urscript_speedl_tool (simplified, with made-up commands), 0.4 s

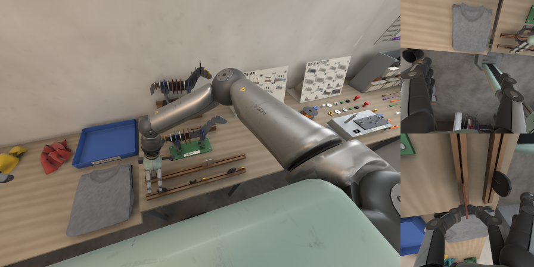R -229 655 242, -19 96 -18, 29 -12 -95, 0, tips 0 -11 144, 23 97 134, 0 5 146, -23 95 136. L -505 295 77, 0 100 0, 96 0 28, 126, tips 0 76 145, 23 -74 147, 0 -74 147, -23 -74 147. Base. Head -16 53. Camera 755, 0 80 60, 100 0 0

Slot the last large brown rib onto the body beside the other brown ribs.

right: speedl(in_tool([-0.007, 0.004, -0.023, 0.00, 0.00, 0.00]), a=5)
right: rq_move(255)
right: set_thumb([0.000, 0.004, -0.001])
right: set_index([0.000, -0.022, 0.013])
right: set_middle([0.000, 0.000, 0.000])
right: set_ring([0.000, -0.020, 0.012])
left: speedl(in_tool([0.000, 0.000, 0.000, 0.00, 0.00, 0.00]), a=5)
left: rq_move(0)
left: set_thumb([0.000, 0.000, 0.000])
left: set_index([0.000, 0.000, 0.000])
left: set_middle([0.000, 0.000, 0.000])
left: set_ring([0.000, 0.000, 0.000])
set_base([0.000, 0.000, 0.000])
set_head([0.00, 0.00])
